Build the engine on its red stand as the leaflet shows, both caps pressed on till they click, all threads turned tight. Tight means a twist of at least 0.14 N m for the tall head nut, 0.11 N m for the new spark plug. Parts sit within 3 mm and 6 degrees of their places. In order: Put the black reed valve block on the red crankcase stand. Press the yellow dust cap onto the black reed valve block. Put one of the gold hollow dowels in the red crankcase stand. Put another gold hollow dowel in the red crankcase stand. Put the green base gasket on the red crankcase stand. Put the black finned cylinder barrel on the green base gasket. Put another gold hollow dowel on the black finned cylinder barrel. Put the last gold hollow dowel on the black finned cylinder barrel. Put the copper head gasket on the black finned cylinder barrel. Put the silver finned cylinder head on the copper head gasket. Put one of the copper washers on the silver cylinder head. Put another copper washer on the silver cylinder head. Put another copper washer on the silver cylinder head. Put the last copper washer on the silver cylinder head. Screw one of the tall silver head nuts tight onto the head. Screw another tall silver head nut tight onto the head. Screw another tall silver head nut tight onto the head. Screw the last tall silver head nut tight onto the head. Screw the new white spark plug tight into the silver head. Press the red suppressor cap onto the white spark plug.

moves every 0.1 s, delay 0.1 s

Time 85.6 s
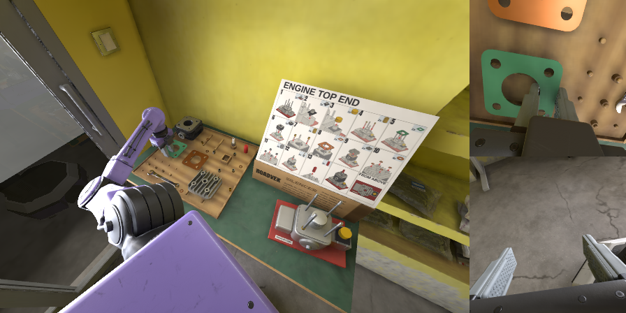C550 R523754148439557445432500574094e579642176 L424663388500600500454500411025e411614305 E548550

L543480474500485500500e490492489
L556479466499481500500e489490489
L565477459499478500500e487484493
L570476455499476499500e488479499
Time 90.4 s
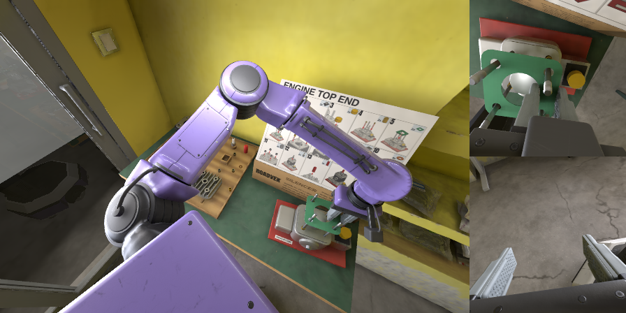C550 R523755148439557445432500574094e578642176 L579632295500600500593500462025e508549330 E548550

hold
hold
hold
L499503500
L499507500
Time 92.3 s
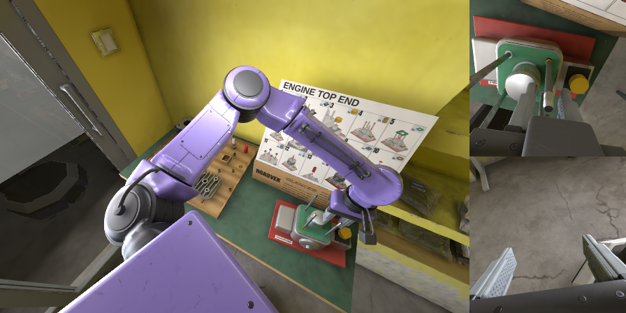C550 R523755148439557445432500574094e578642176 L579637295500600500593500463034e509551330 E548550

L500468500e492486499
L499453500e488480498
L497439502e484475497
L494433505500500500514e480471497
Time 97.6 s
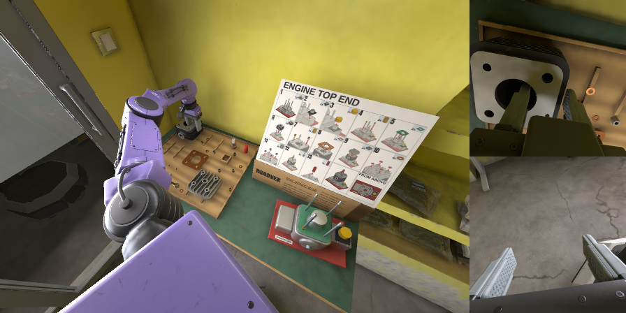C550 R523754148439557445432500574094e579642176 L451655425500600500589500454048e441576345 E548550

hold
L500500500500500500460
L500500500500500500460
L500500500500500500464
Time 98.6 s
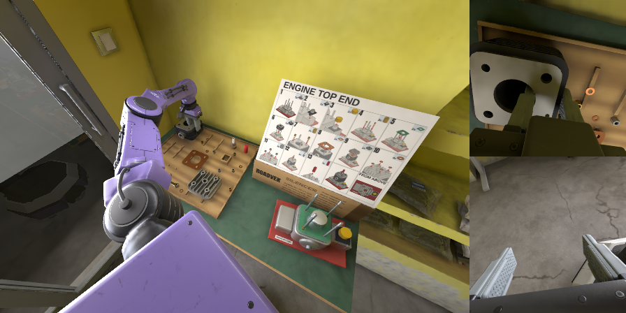C551 R523754148439557445432500574094e579642175 L451655424500600499589499454036e441576344 E548550

L518469473501500501500
L531466456501500501500
L541466444501499501500
L549466437
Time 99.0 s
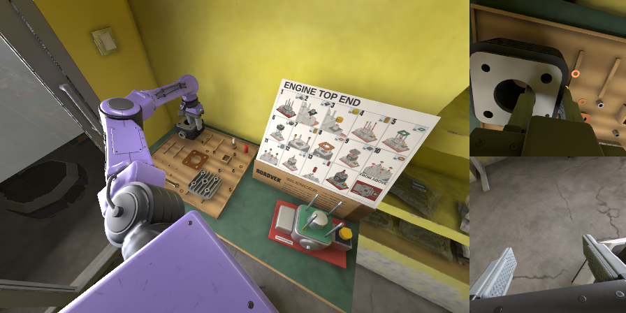C551 R523754148439557444432500574094e579642175 L457646415500600499589500455036e431574340 E548550

L552467433502500500500
L552467430502500500500
L551466429502499500500
L550466429
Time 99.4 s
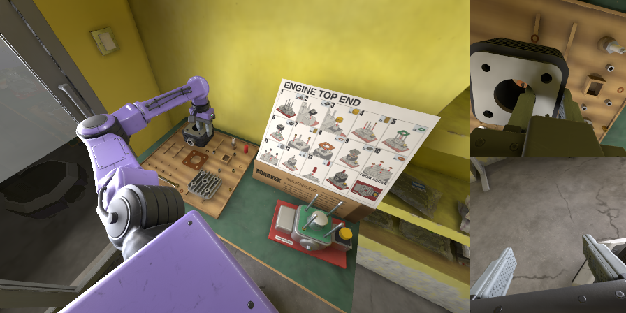C551 R523754148439557444432500574094e579642175 L473638394500600499590500457036e419581331 E548550

L550467429
L550467429501500500500
L551468428501500501500
L551468428501499501500
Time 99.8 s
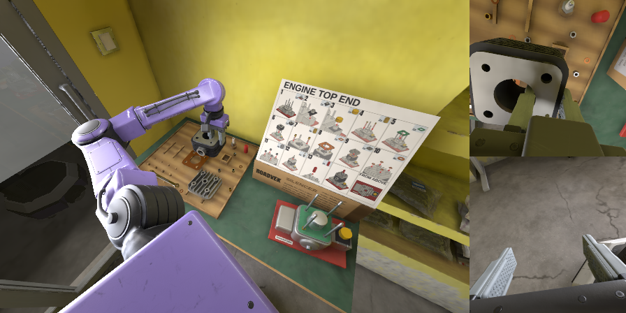C551 R523754148439557445432500574094e579642175 L488629372501600499591499459036e416583329 E548550

L553468429
L555468432501499501500
L558469435
L561469438
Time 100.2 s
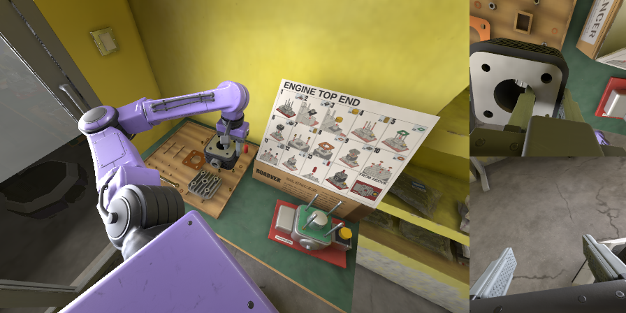C551 R523754148439557445432500574094e579642176 L505620350501600500592499460036e422577334 E548550

L564469441501499501500e563451527
L566468442e571449522
L567469442501499501500
L568469442
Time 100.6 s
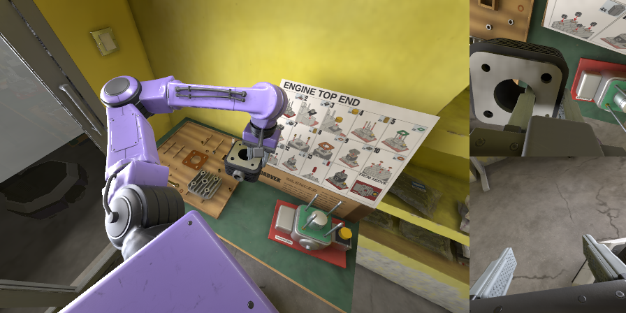C551 R523754148439557445432500574094e579642176 L525612332500600500592500462036e439562343 E548550

L567469443501499501500e582452496
L566468444e581457488
L563469445501499501500e578464481
L555473451500499500500e567470478
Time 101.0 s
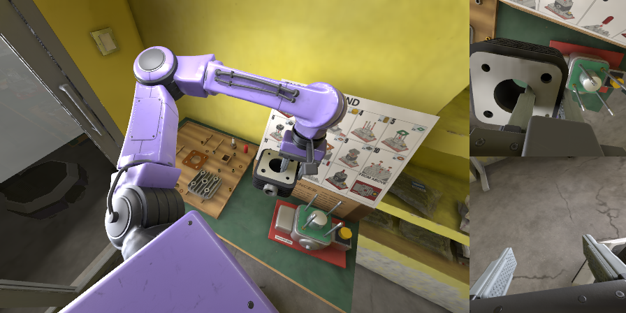C551 R523754148439557445432500574094e578642176 L546604315500600500593500463036e464547343 E548550

L545479460
L529493473
L516505485
L506509493501500501500
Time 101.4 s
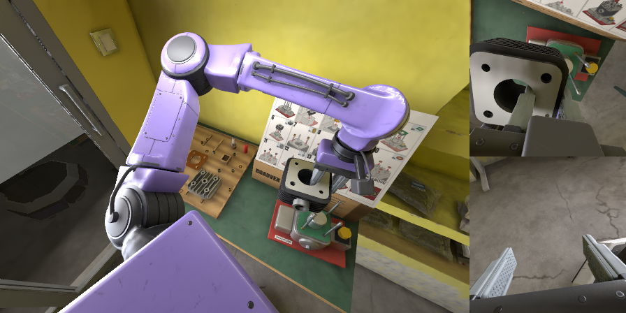C550 R523755148439557445432500574094e578642176 L560600304501600500593499464036e482540338 E548550

hold
hold
hold
L499495498501500502500
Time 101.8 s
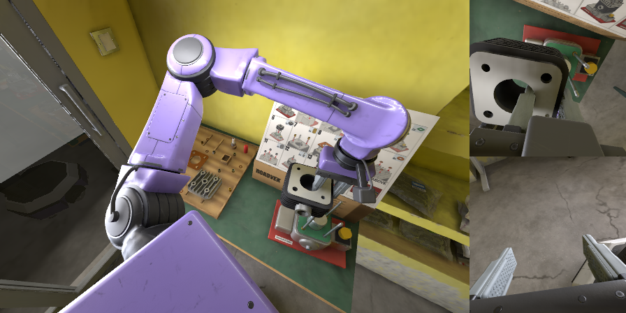C551 R523754148439557445432500574094e578642176 L562603302501600500593499464036e485540337 E548550

hold
L499496500501500503500
hold
hold
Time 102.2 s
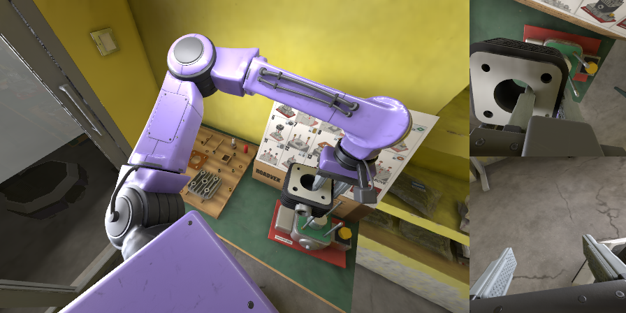C551 R523754148439557445432500574094e578642176 L562602302500600500593500464036e485540337 E548550

hold
L503495497
L509496494
L520496490e523501492
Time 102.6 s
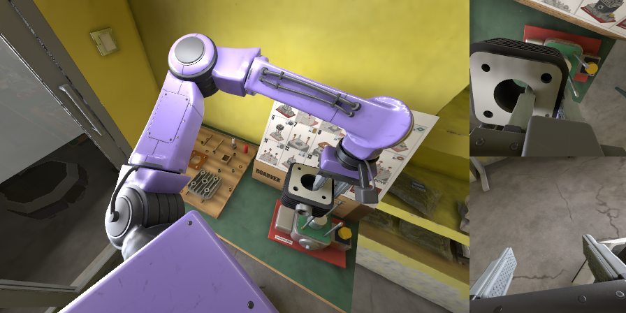C551 R523754148439557445432500574094e578642176 L562602302500600500593500464036e486540337 E548550

L531496485e532502487
L538496482e538502483
L540497481501499502500e539500479
L532500484e532501482
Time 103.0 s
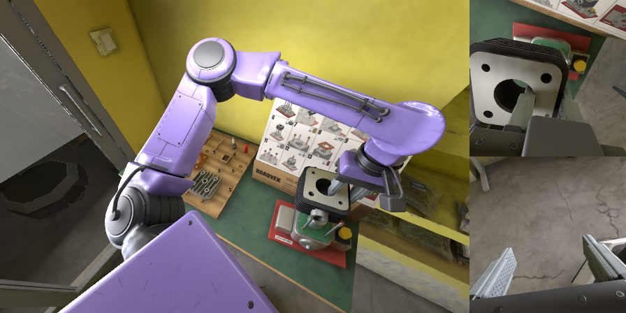C551 R523754148439557445432500574094e578642176 L572602298500600500593500464036e494541334 E548550

L522502488e523502486
L511506494e513503493
L504509497e507504497
L500508499e503503499
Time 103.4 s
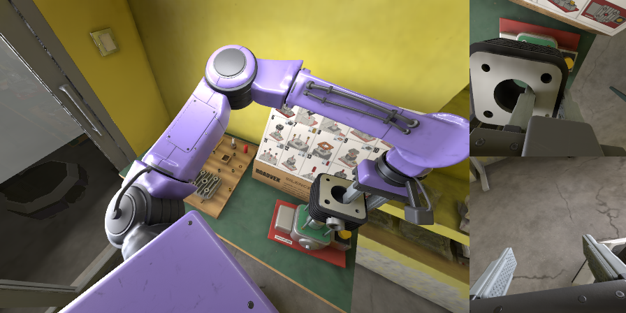C550 R523755148439557445432500574094e578642176 L579605295499600500594501465036e503542329 E548550

L499506499e502502499
L499502499e501500499
Le500498499
hold
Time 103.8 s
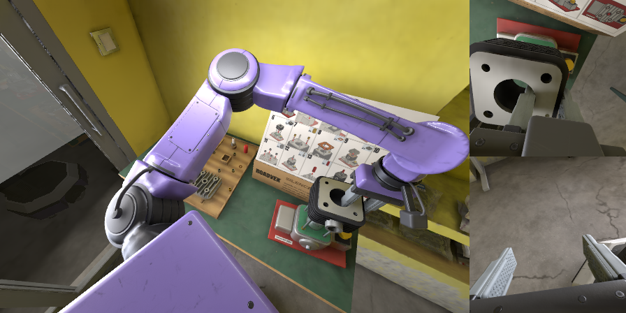C550 R523754148439557445432500574094e578642176 L580608295499600500594501465036e504544329 E548550

hold
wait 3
L498495498
hold
hold
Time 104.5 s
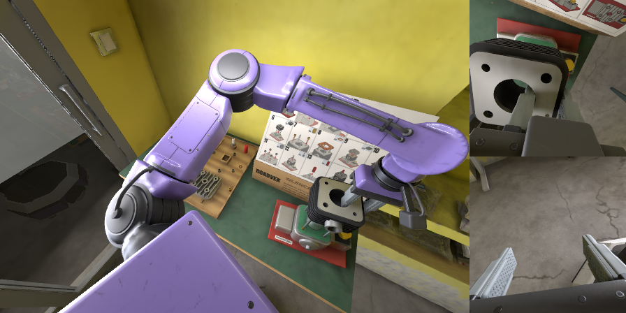C551 R523755148439557445432500574094e578642176 L580608295500600501594501465036e504544329 E548550

L498499498
L498504498
L498515498
L498525499
L498535499
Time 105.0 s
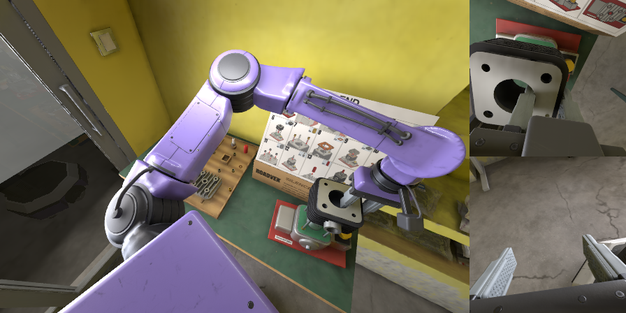C550 R523755148439557445432500574094e578642176 L580610294500600501593501464036e505544330 E548550

L498540499e507520505
L498540498e507521505
L498537498e507520504
L498527498e506514501
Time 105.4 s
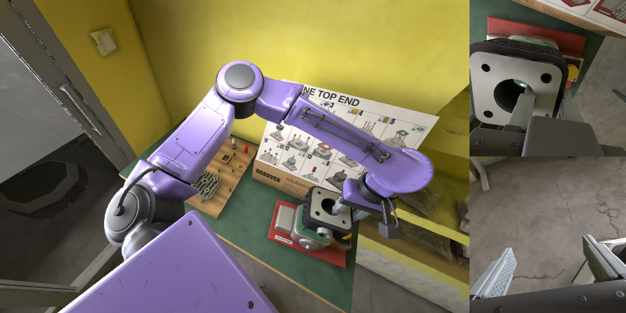C550 R523755148439557445432500574094e578642176 L580623294500600501593500464036e507550331 E548550

L498518499e504508500
L499508498e502504500
Le501500499
hold
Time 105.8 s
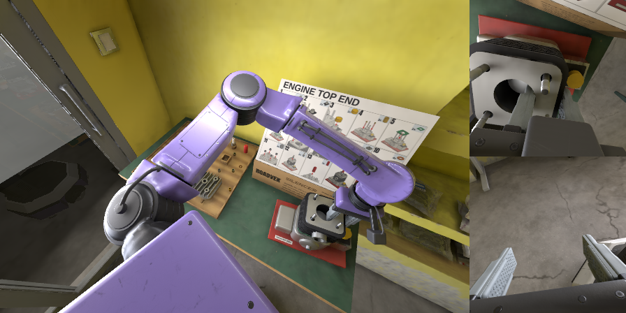C551 R523754148439557445432500574094e578642176 L580632294500600501593501464036e508555332 E548550

hold
L498499499
L498501499
L499501499500500500500
